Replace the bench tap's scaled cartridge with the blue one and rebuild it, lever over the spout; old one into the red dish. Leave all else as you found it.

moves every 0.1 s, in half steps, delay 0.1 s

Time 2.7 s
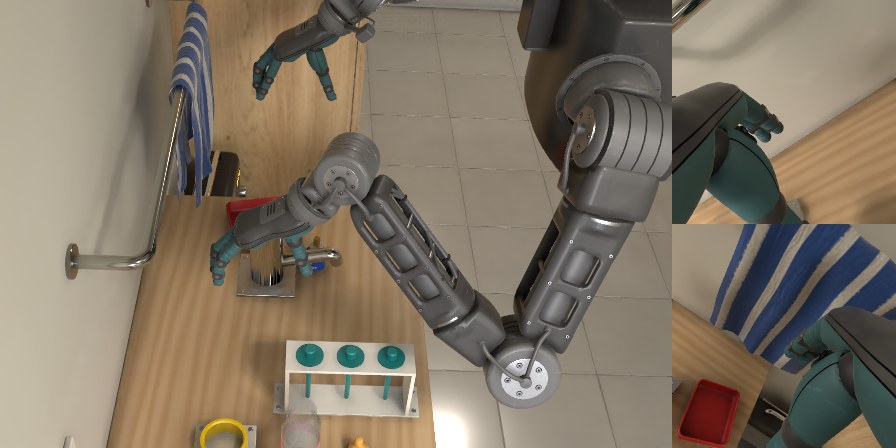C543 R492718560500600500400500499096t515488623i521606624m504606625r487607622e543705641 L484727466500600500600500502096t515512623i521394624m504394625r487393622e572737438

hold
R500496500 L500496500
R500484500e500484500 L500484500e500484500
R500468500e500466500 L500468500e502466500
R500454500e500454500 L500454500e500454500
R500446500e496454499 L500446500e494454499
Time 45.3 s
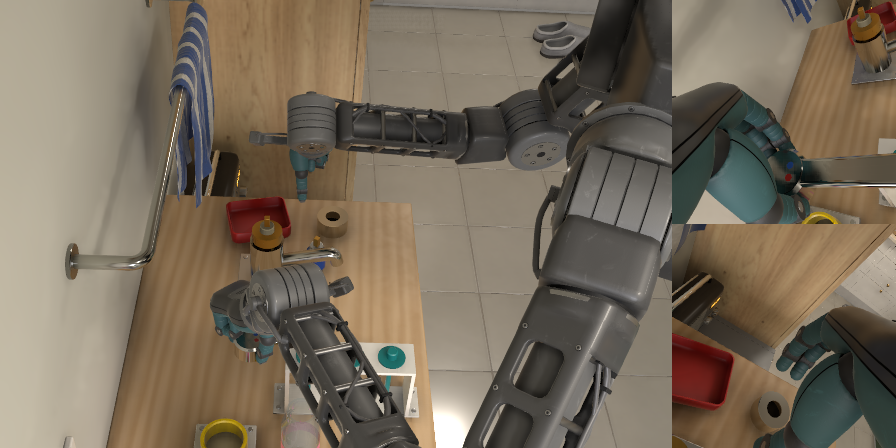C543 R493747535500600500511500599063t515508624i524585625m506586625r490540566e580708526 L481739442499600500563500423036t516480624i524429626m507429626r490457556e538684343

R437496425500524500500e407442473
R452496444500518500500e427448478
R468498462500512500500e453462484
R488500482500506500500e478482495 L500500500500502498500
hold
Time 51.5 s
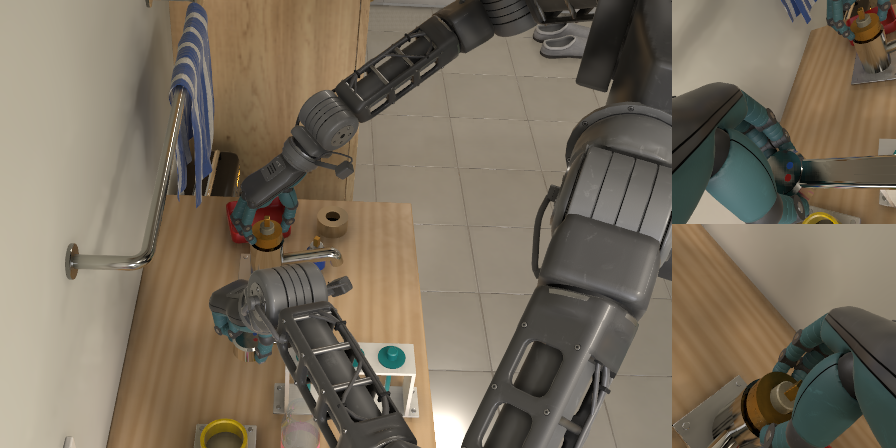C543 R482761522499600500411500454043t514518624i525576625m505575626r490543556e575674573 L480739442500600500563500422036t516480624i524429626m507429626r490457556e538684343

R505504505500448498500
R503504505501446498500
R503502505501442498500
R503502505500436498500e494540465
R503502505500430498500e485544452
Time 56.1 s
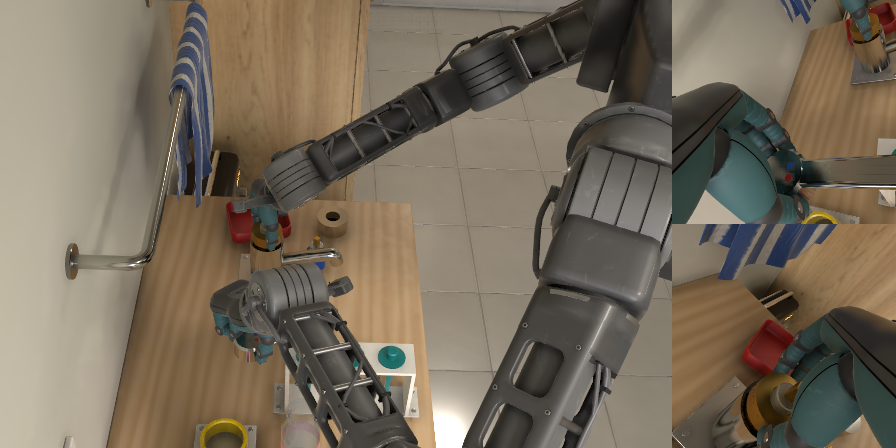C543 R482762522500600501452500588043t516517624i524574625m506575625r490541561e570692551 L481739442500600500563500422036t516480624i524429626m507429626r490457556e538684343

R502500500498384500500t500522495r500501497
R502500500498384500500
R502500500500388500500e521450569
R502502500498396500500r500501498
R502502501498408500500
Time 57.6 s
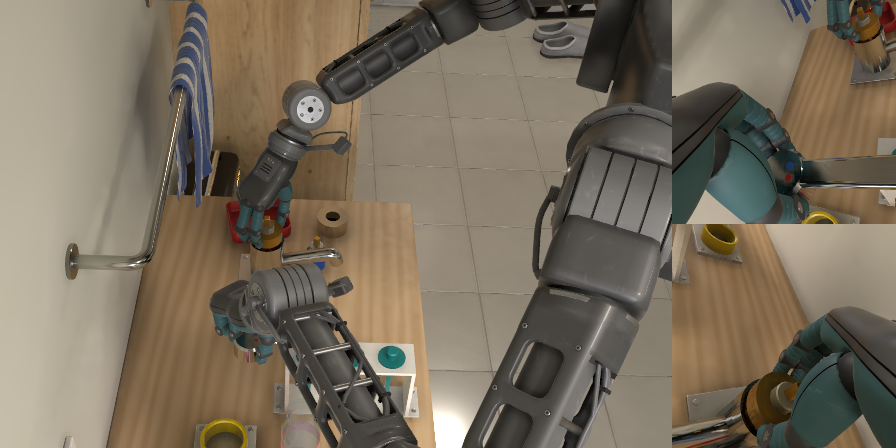C543 R482761522500600500442500418043t516517624i524575626m506576625r490543556e570676568 L481739442500600500563500422036t516480624i524429626m507429626r490457556e538684343

R499502504502410500500t499518497i499489498m500490497
R501500504500428498500t499507499i499495499m500496499
R501500504500464498500t500499500i500501500m500501500
R501500504502488500500t500498500i500503500m500503500
Rt501495500i500504500m500504500
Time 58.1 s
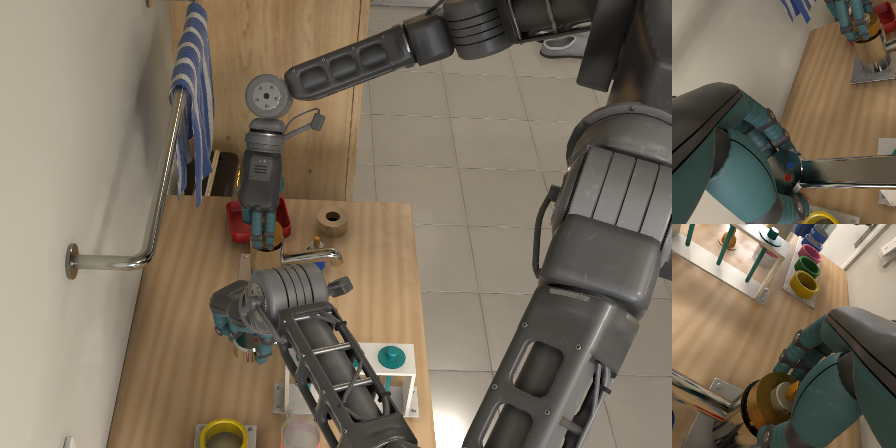C543 R482761522500600499491499400046t516516624i524577626m506578625r490543556e562679556 L481739442500600500563500422036t516480624i524429626m507429626r490457556e538684343

R500502502500528500500i500503500m500503500
R500502500500568500500t500497500
R502502501500584500500r500499503
R500498498500578502500r500499504e544488555
R498498499499568502500r500499504
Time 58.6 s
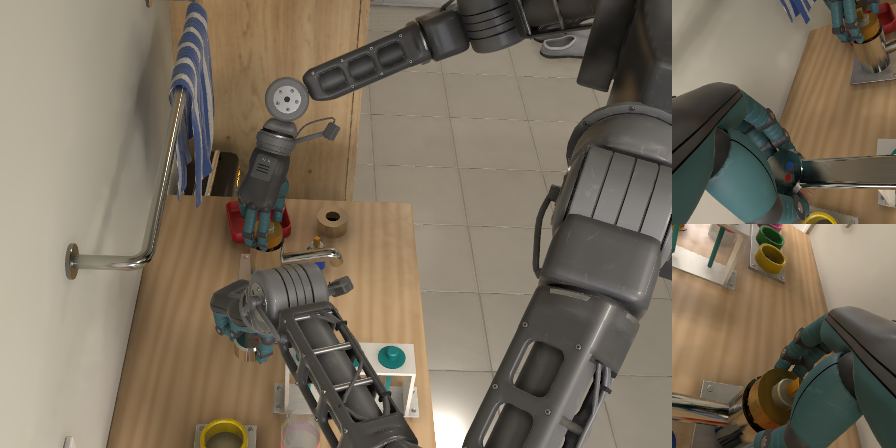C543 R482762522500600501450501414054t516512624i524581626m506581625r490542557e572679567 L481739442500600500563500422036t516480624i524429626m507429626r490457556e538684343

R500498500498564500500t499501500r500499504
R502500500498562500500r500499505e519496520
R501498496498558500500
R501502498498556500500r500500503
R500500498500558500500r500500502
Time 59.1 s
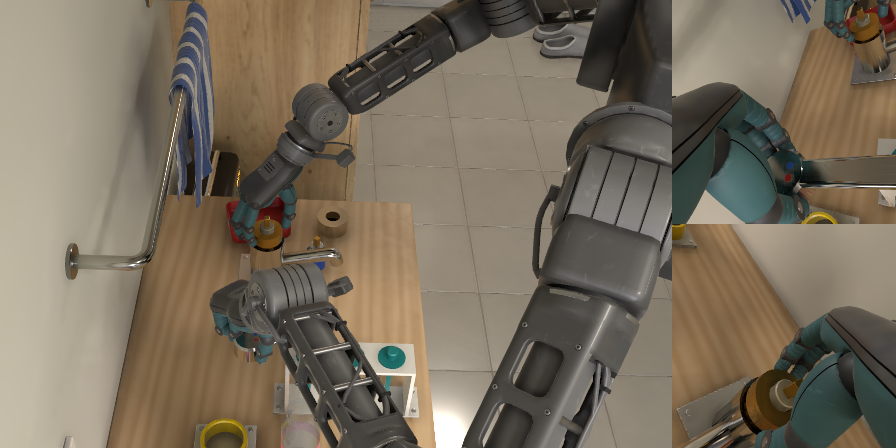C543 R482761522500600500412500453054t515513624i524581626m506581625r490540564e577678572 L481739442500600500563500422036t516480624i524429626m507429626r490457556e538684343

R500500498500570500500
R498500499500584500500
R498500500500596500500e510556455
R498498500502606500500
R498498500502612501500e476546424
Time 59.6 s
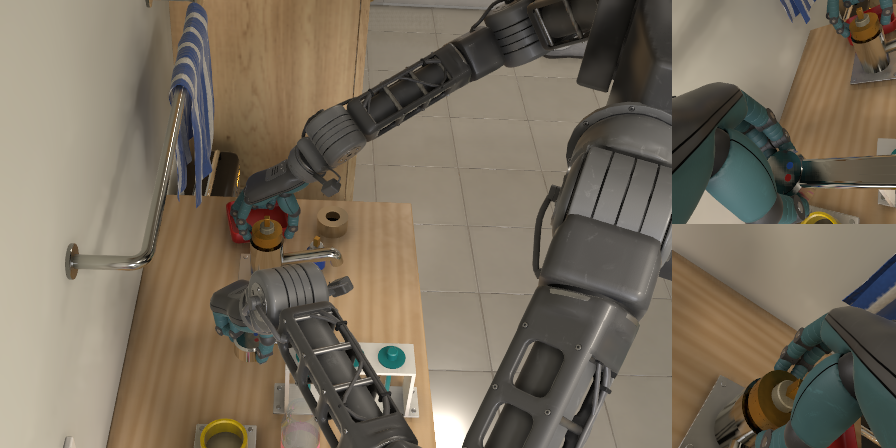C543 R482761522500600499402500522054t515513624i524581626m506581625r490540566e581692563 L481739442500600500563500422036t516480624i524429626m507429626r490457556e538684343

R498500499502616501500
R498500500502616500500
R500500500501616498500e444514392
R500500500501616498500t500505500i499495500m500495500
R498500499502614500500e429476391
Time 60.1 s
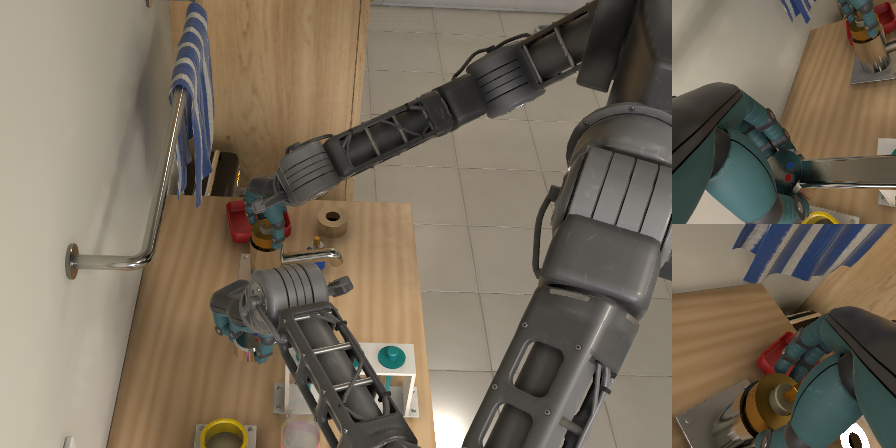C543 R482761522499600499468501595053t515513624i524581626m506581625r490540566e569698537 L481739442500600500563500422036t516480624i524429626m507429626r490457556e538684343

R501500498502594500500t499500500i500495500m500495500e434462419
R502498500502554500500t500499500i500495500m500495500
R502500500500522498500t500504500i500498500m500498500e479482489
R501502498500508498500t501514498i499495499m500496498r500500498
R500500498500504500500t502522496i499492498m500493497r500500497
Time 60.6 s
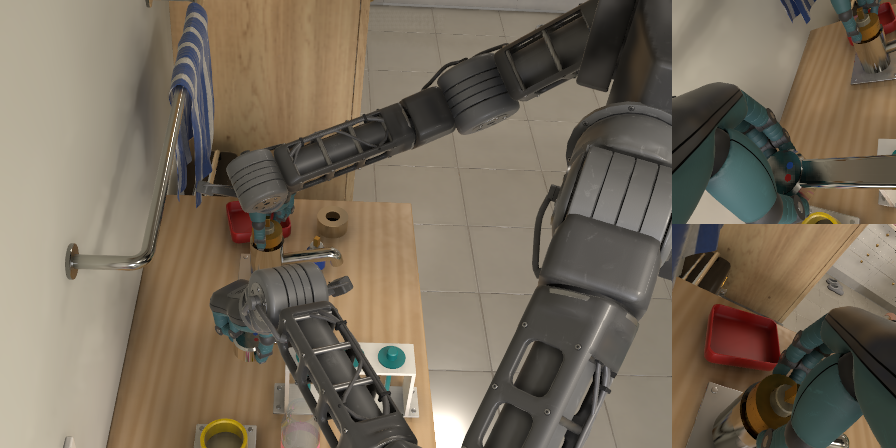C543 R482761522500600500524500597046t515515624i524575626m506576626r490540566e559692527 L481739442500600500563500422036t516480624i524429626m507429626r490457556e538684343

Rt502522496i499490498m500491497
Rt502522496i499487498m499488498r500500497
Rr500500497
hold
R498498500500480500500r500500497e503496530
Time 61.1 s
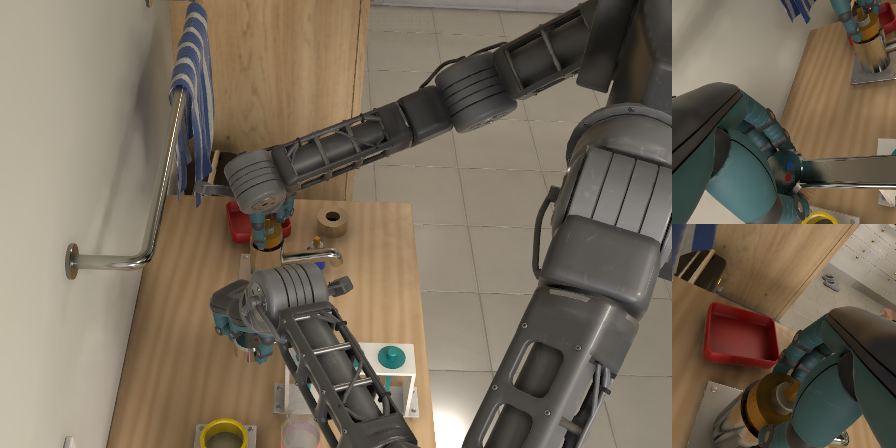C543 R482761522500600500525500597043t515517624i524575626m506575625r490540561e559692526 L481739442500600500563500422036t516480624i524429626m507429626r490457556e538684343

R498498500500436500500e522502577
R500500500500402500500
R502500500500386498500m501490497r500501498
R502500500500384498500
R502500500498384500500
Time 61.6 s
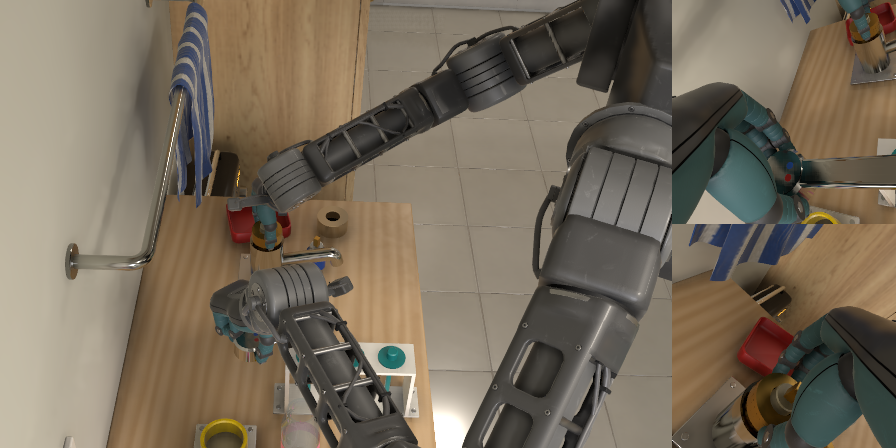C543 R482761522500600501457500590043t515517624i524574626m506575626r490541557e569692550 L481739442500600500563500422036t516480624i524429626m507429626r490457556e538684343

R502500500498384500500r500501499
R502502500498384500500e537458586
R502502500500388500500
R502502500498394499500
R502502501498404499500e489440542
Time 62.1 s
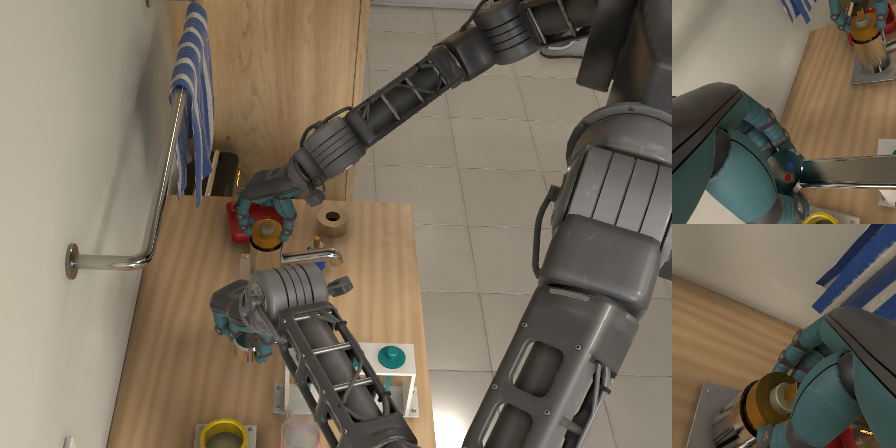C543 R482761522500600501401500512043t516517624i525575626m506575625r490542556e577682569 L480739442500600500563500422036t516480624i524429626m507429626r490457556e538684343

R502502501498424500500
R502502501500442500500
R502502501500450500500
R501502504500452498500
R501502504500454498500
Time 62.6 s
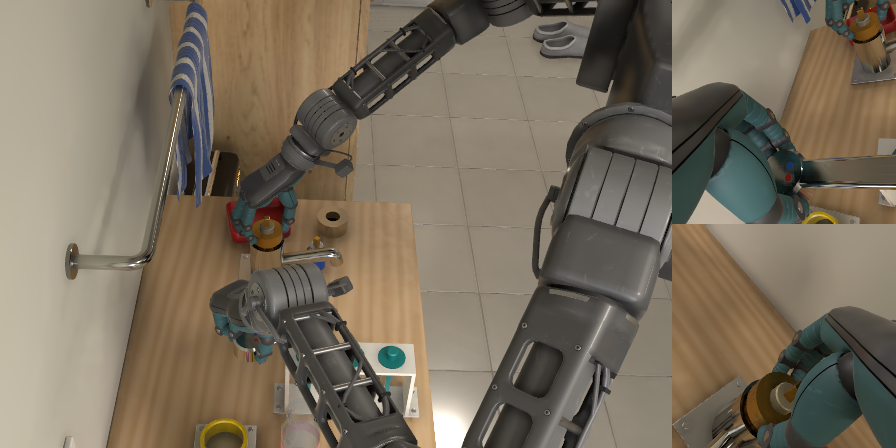C543 R482761522499600500411500454043t516518624i525575626m506576625r490542556e571669573 L480739442500600500563500422036t516480624i524429626m507429626r490457556e538684343

R501502504500454500500
R501502504502452500500
R501502504502450500500e503538479
R500502502500450500500e504546472 Lt502467489i497520493
R499502504500440498500t499521495r499501499e494548456
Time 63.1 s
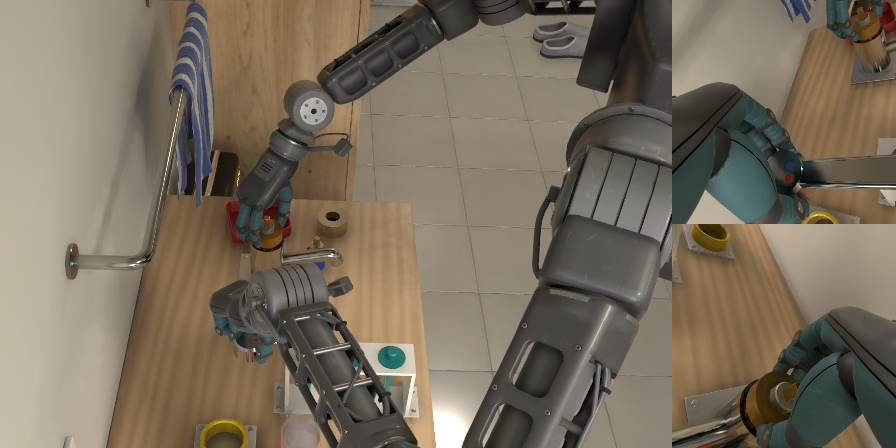C543 R482761522499600500439500421043t516518625i525575626m506576625r490542556e570675569 L480739442500600500563500422036t516480624i524429626m507429626r490457556e538684343

R499502504501420498500e468542434
R501502504502416500500t499514497i498491498m500493498
R500500502500444500500t500503500i500498500m500498500r501499501
R500500502500474498500t500498500i500502500m500501500
R501500504501490498500t500497500i500504500m500504500
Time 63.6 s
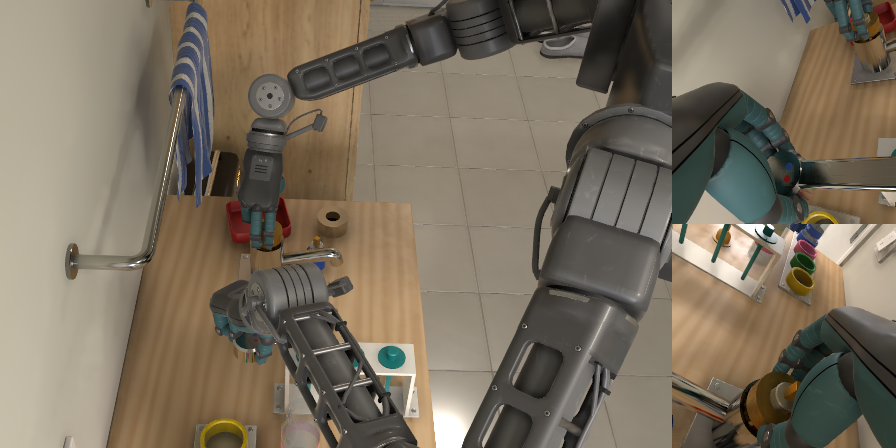C543 R482761522499600499490499401045t516517624i525576626m506576626r490543556e562680556 L481739442500600500563500422036t515480624i523429625m507429626r490457556e538684343

R500502502502506500500t500495500i500506500m500505500r500500501
R500502502502544500500i499504500m500504500r500499505
R500502502500580500500t499498500m500502500r500499505
R502500500500586500500i499500500m500500499r500499506e558496564
R501498498499574502500i500499500m500499500r500499505
